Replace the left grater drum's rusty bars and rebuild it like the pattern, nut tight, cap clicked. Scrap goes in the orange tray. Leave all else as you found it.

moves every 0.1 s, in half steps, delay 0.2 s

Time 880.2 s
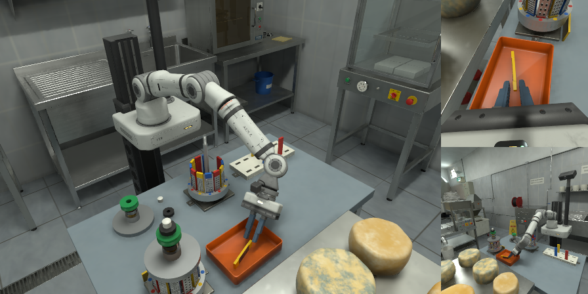C533 R517682409464574443416500554018e481598504

R500472500
R501446503503496499500
R504440511509480495500
R508452526517460492506
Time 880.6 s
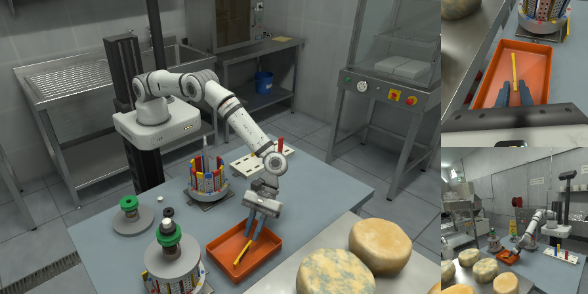C533 R517677409465574443415500553018e480594505

R514462552525444489500
R519466576530434492500
R519470594531432494500
R519474605531432499500
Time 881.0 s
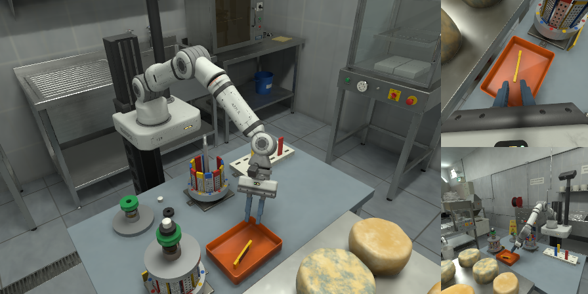C533 R520668419491585448402500517024e472572511

R518476611531434503500
R518476617532434506500
R516478626533432510500
R515478629531430514500
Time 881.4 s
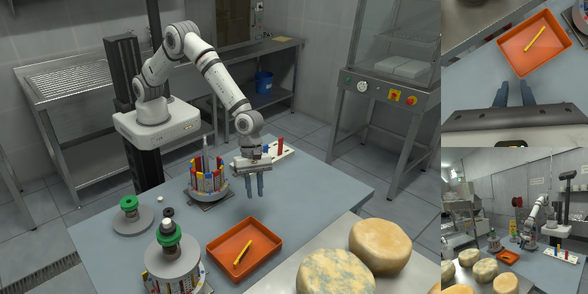C533 R524662442510594468405499469024e465557519

R513480633527428519500
R511480632525428522500
R509482631524430526500
R508482629520430529500
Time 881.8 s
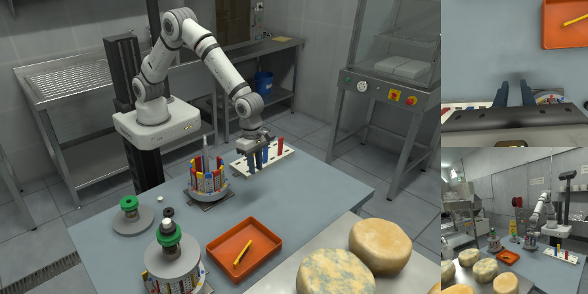C533 R527658470508599492434499425024e465550529

R506484628517430530500
R504484622512430532500
R505486616507430534500
R505490607502430534500
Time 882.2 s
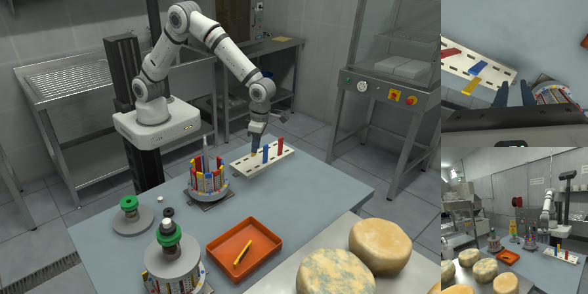C533 R528654496487599502479499402024e469547539

R504494598499430532500
R503498587495430531500
R503506567491432529500
R502514545489438526500
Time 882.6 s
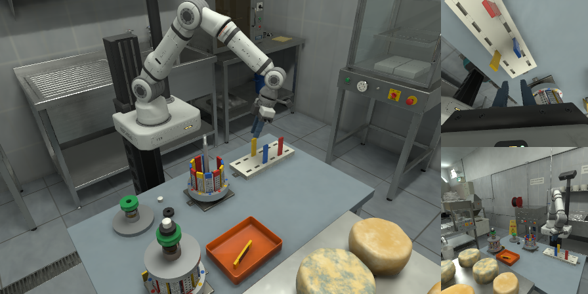C533 R529653518466593488532499405024e476547552

R501526522492458518500
R501534507496480509500
R500524500498494504500
hold
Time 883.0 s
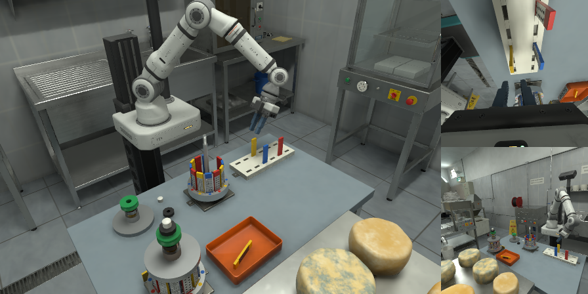C533 R529657524461587470560500420024e480549559

hold
hold
R499518502
R498534504
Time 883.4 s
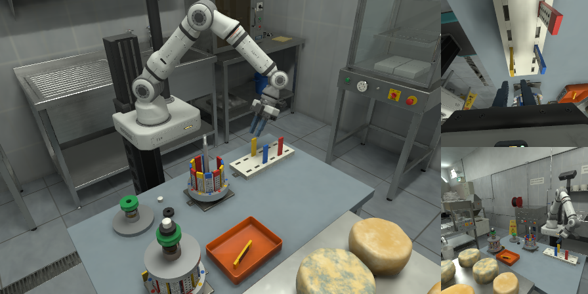C533 R529659524460586469561500421024e482550559

R498542504
R498538504
R498524504
hold
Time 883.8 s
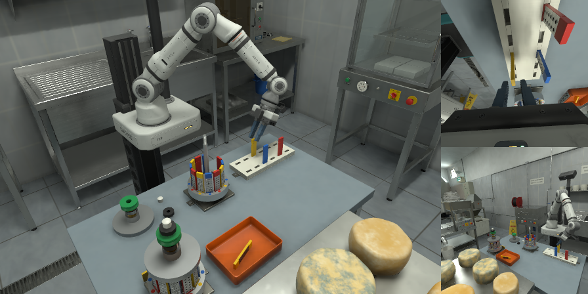C533 R529667525460586470561500420024e485554558

R500500500
R500500500500500500476
hold
R500498500
hold
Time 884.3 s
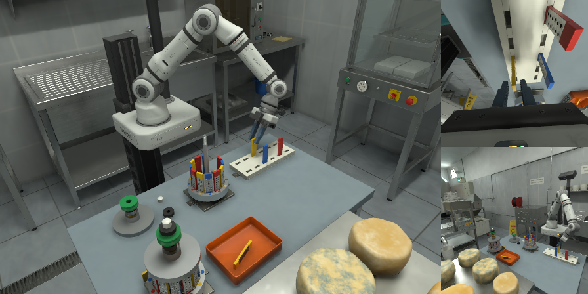C533 R529668525460586469561500421024e486554558

hold
R500500500
hold
hold
R500480500
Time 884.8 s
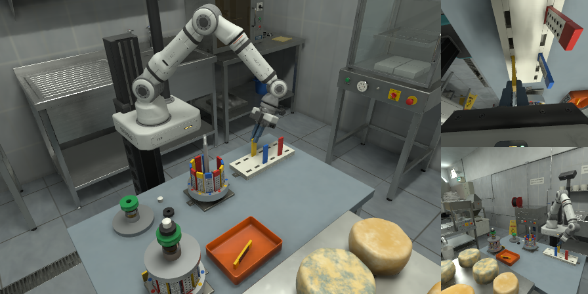C533 R529668525460586469561500421007e486554558

R498458499
R494442495500508500500
R483438488500520500500
R466432469500534500500
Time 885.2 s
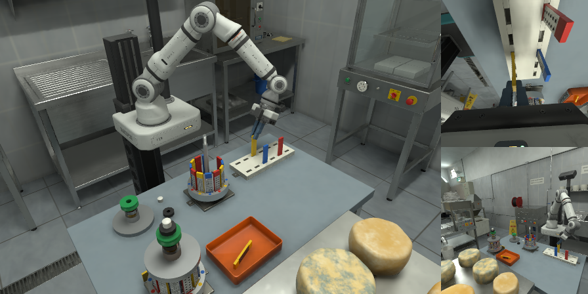C533 R529661525460586470559500419007e482551559

R444426449500542500500
R431426434500546500500
R426430430500546500500
R424436429499544502500
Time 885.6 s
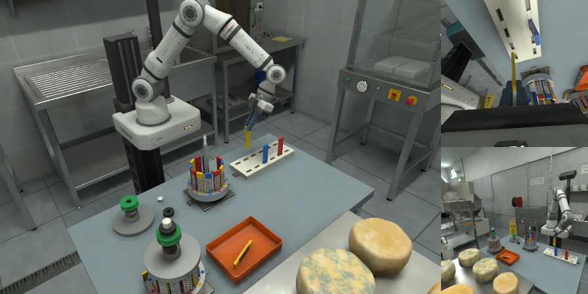C533 R518646515453587483534500406007e472544553

R423438426499544502500
R422444426500546500500
R424448425500548500500
R428462431499546502500
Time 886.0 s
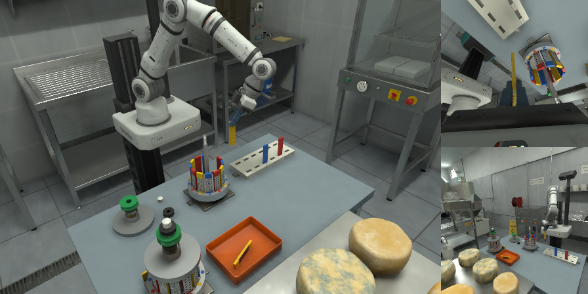C533 R501632499451587500500500400007e461540545

R439476440499544502500
R459498460499538502500
R477520479499528502500
R493550492500514500500
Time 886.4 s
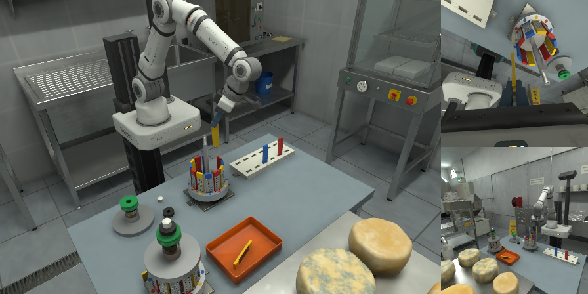C533 R489627487453587514471500404007e455540539

R499574497
R500586500
R500586500
R499572502
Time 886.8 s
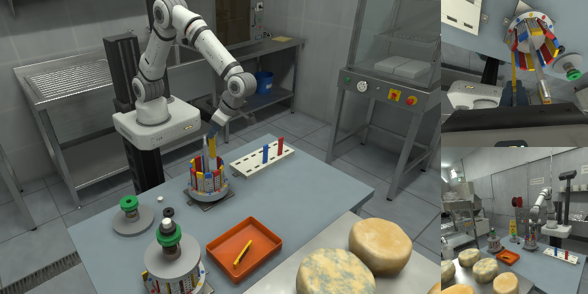C533 R487641485454587519462500408007e458544532

R500554500
R500530500
hold
hold
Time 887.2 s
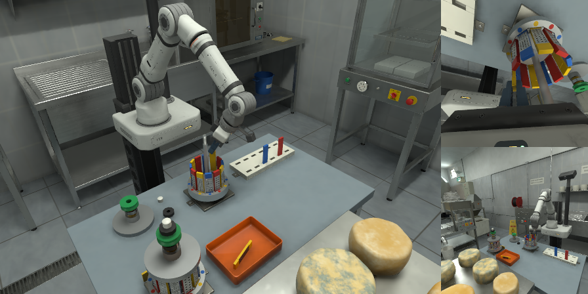C533 R487654485454587519462500407007e461548528

hold
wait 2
R499502502
R499504502
R500508500
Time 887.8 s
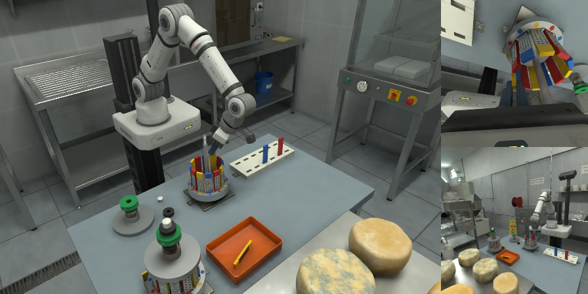C533 R487654485454587519462500407007e461548528

R500510500
R500510500
R500510500
R500512500
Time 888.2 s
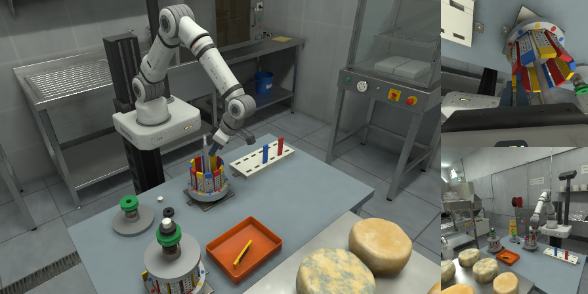C533 R487655485454587519462500407007e462549528

R500512500
R500510500
R500510500
R500512500
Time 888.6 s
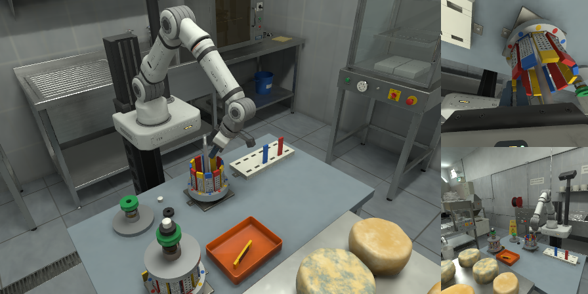C533 R487658485454587519462500407007e463550527

R500510500
hold
hold
R500500500
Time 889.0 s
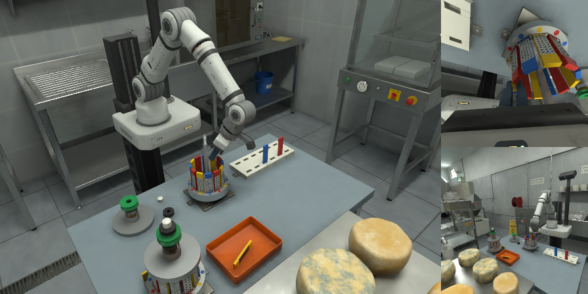C533 R487660485454587519462500407007e464551526

hold
hold
hold
R500500500500500500513
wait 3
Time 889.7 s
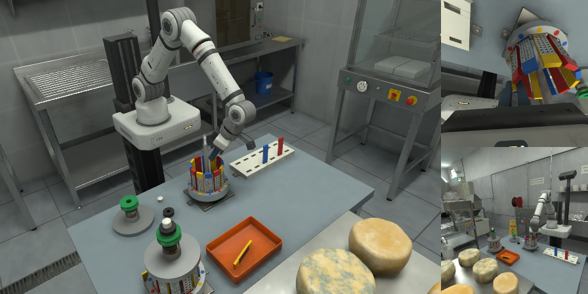C533 R487660485454587519462500407018e463551526

hold
hold
hold
R500474500
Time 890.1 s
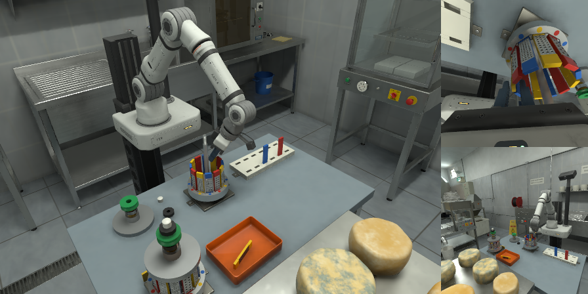C533 R487660485454587519462500407020e463551526

R497446501
R487426505
R473422507500502500504
R449428506500504500500
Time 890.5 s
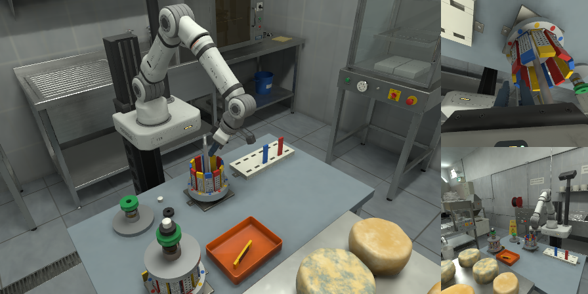C533 R486650485454587519462500407020e460547529

R430438504500510500500
R431454493500534500500
R445472480502558501500
R464492464502570501500
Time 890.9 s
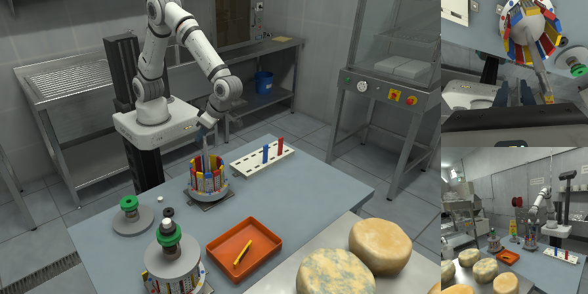C533 R474637486457587524452500413024e449539534

R477506459501574503500
R489518456499574502500
R499530453500572500500
R505546459500564500500
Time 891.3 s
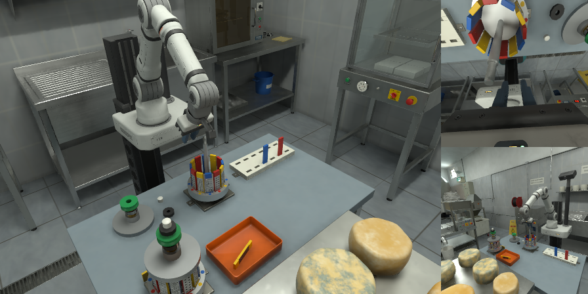C533 R468637477475587543414500450024e443542524

R509556471500552500500
R507554485500532500500
R502542495
R500524500
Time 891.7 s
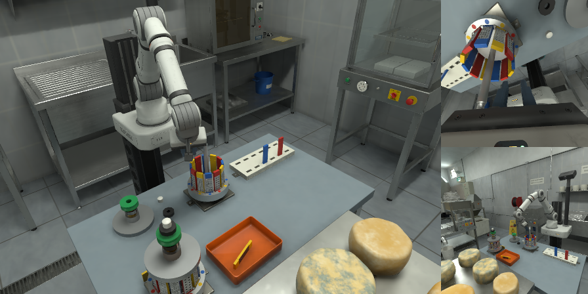C533 R469648471493586550401500486024e442549515

R499508502498500499500
R499500502
hold
hold
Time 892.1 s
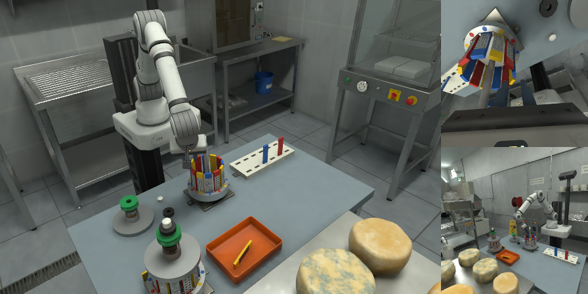C533 R469651471494587549401500487024e442550514

hold
R500516500
R500532500
R500538500
R498534499
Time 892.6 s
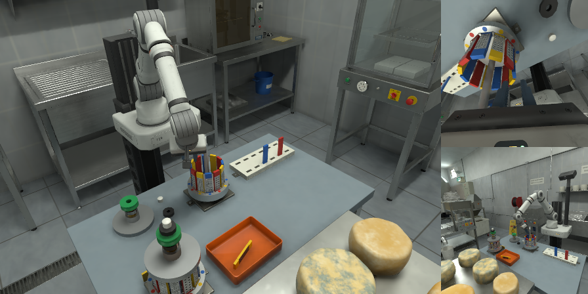C533 R469653471494587549401500487024e442551512

R497522501
hold
hold
R500498500500500500476
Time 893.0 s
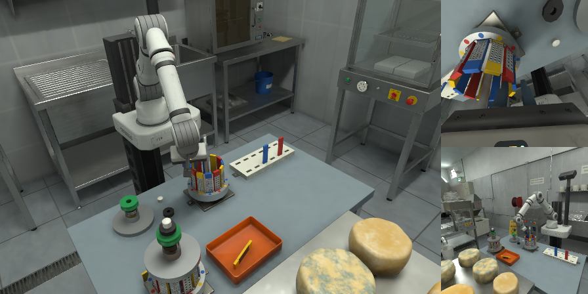C533 R469660471494587549401500487024e443553510

hold
hold
hold
hold
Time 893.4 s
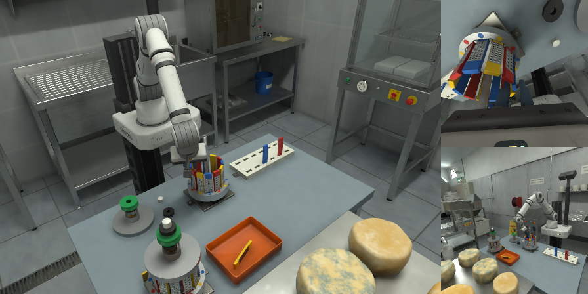C533 R469659471494587549401500487009e443553510

hold
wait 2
R500478500
R500454500
R500426500
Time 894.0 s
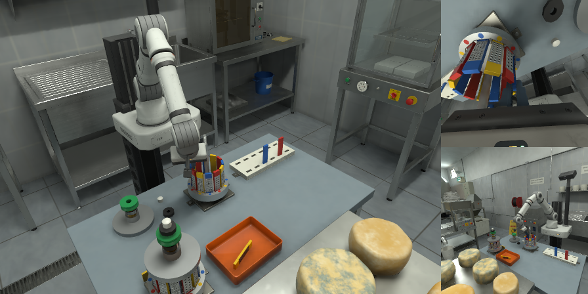C533 R469658471494587549401500487007e443552511

R500408500
R500406500
R501420498497502501500
R511448485485510500500
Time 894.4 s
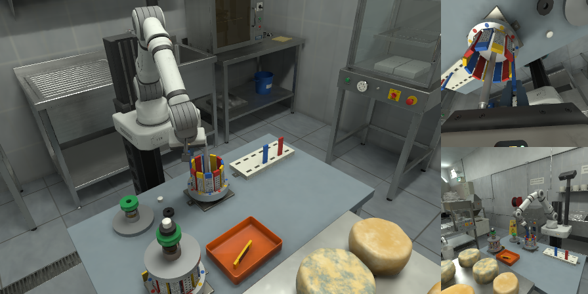C533 R469640471494587549401500487007e440546518

R525476468470518498500
R547506440457524498500
R566530416447528501500
R576546403444530503500
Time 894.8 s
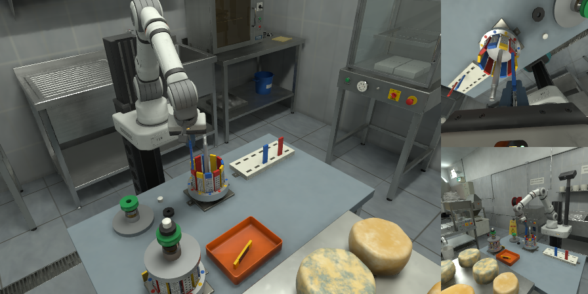C533 R474634464499595531400500499007e439542523

R576552398445530506500
R574556397447528507500
R574560397449526510500
R573564401450526513500
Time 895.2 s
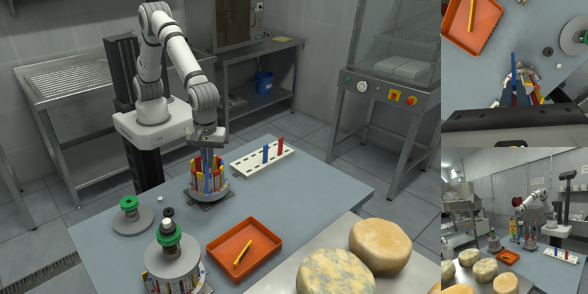C533 R490644442498600493402499520007e448547520

R569566404450528515500
R565568409448528518500
R560568415451528522500
R545566434455524522500
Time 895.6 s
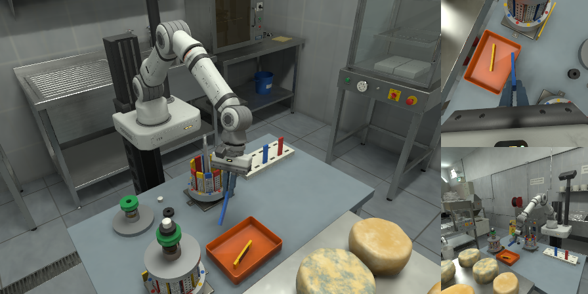C533 R505657422482590461409499540007e464564511

R526562457463520519500
R511566481477512512500
R502574495
R500566500
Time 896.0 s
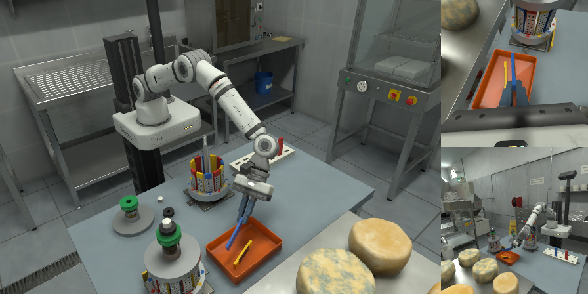C533 R512671412464575444416500554007e477585506

R497548501
R499524502
hold
hold
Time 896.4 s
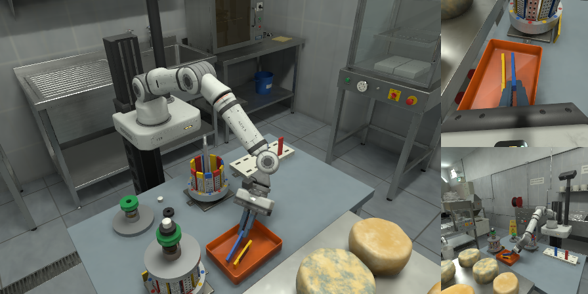C533 R512682412464574443416500554007e479591505

hold
R500502500500500500511
hold
hold
hold
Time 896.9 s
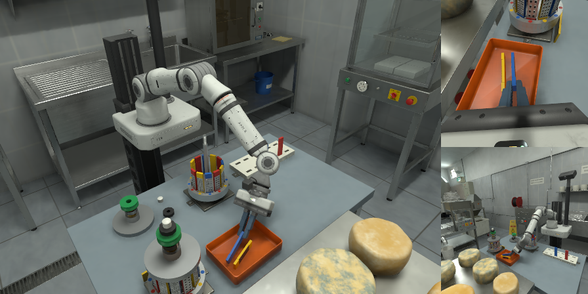C533 R512682412464574443416500554016e479591505

hold
hold
R500472500
R499446502503500499500
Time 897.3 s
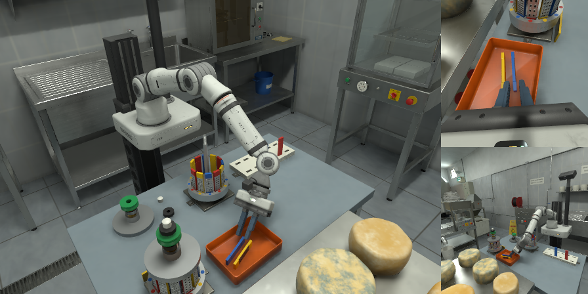C533 R512682412464574443416500554018e479591505

R503438512510502493500
R507450529516506488506
R515458559525510483500
R525460592531510479500
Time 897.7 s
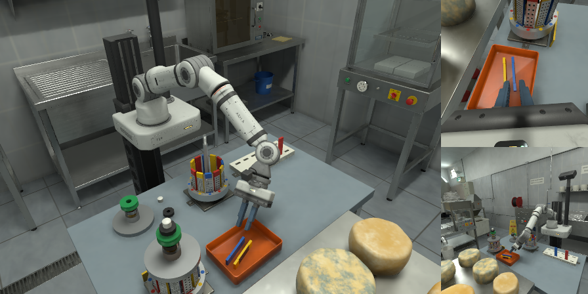C533 R512671415467579449417501555018e476583507

R532462615533510475500
R534466625533512475500
R534470625532512477500
R536472626532512477500
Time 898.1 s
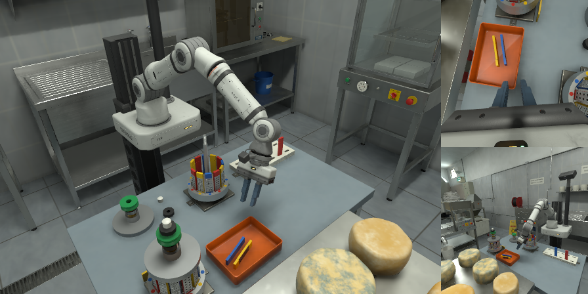C533 R519663437478593470421501562024e473568515

R537474628530510476500
R537476628528510475500
R536478630528512475500
R537480628529512474500
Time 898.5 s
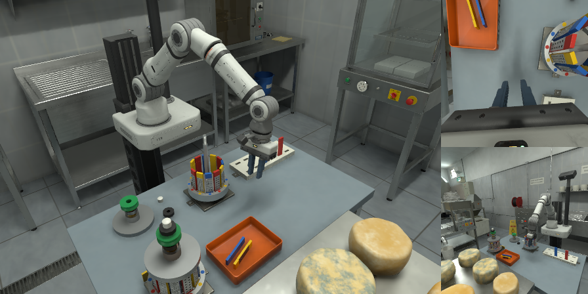C533 R526658464494599492426501567024e470556525

R537482628528510471500
R538482626528510471500
R538486626529512469500
R538494620529512469500
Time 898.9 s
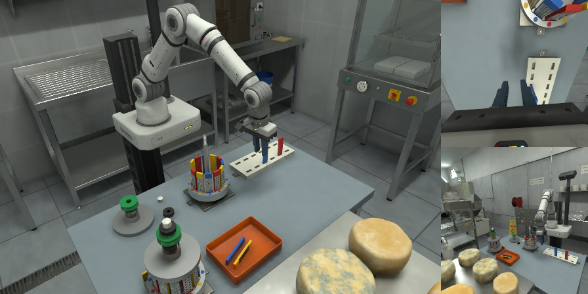C533 R534654491514598512432501573024e465547534

R531504597526512470500
R523514567523510473500
R511528534517506481500
R506534511509504491500
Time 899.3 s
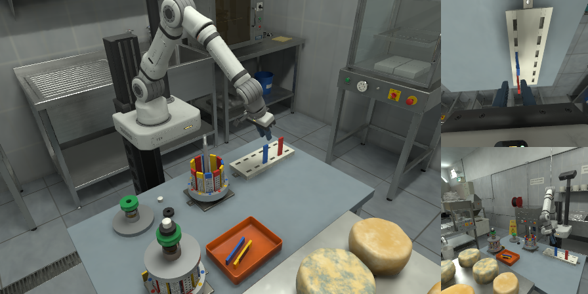C533 R541654512536589527438501578024e463543539

R501524503
R499510502
hold
hold
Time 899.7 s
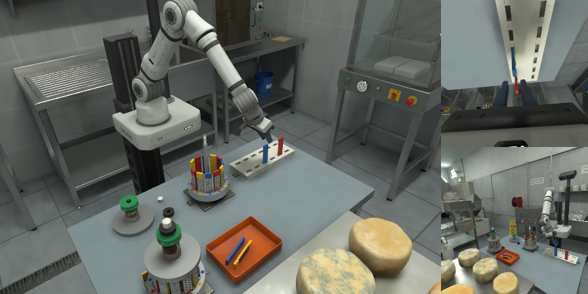C533 R542659513540587530439500579024e464545537

R498516499
R498532499
R498542499
R499540497
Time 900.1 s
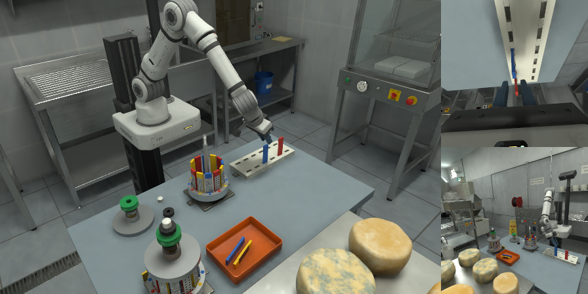C533 R541662513540587530439500579024e466546536

R498524499
hold
hold
R500498500500500500476
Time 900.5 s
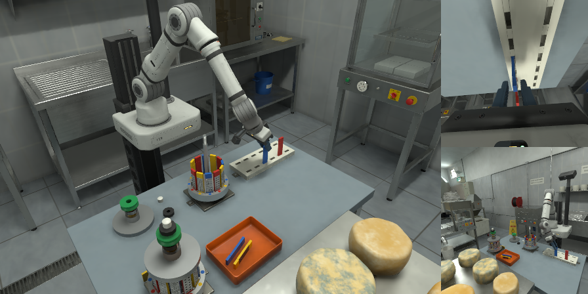C533 R541668513540587530439500579024e468549534

hold
hold
hold
hold
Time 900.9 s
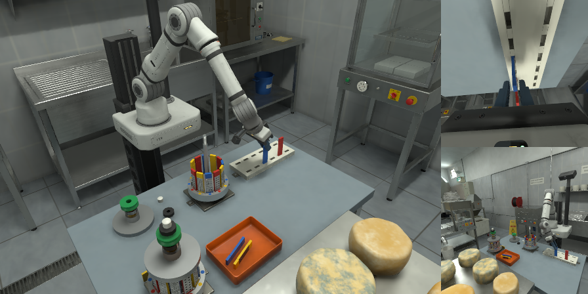C533 R541668513540587530439500579009e468549534

hold
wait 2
R500480500
R497458501500498500500
R491438500500488500500
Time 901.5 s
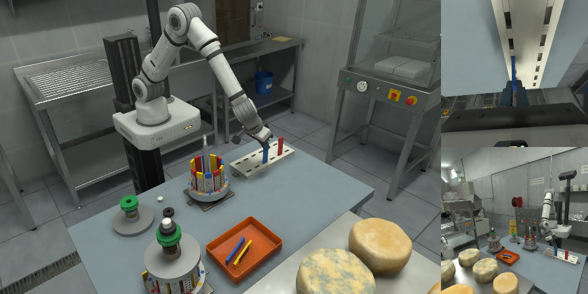C533 R541668513540587530439500579007e467548535

R479426502500476500500
R453420497500462500500
R424418493501448498500
R404426484503442499500
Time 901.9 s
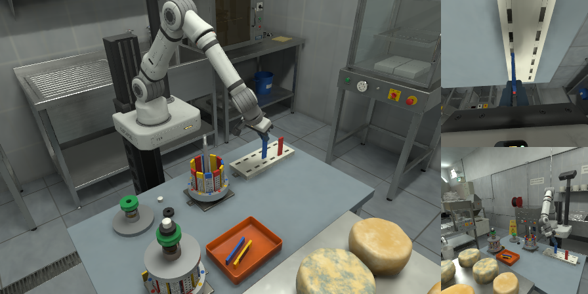C533 R538654513536587534430501572007e460542538

R395436475502440501500
R390448466501442503500
R389454459500444500500
R391458449500448500500
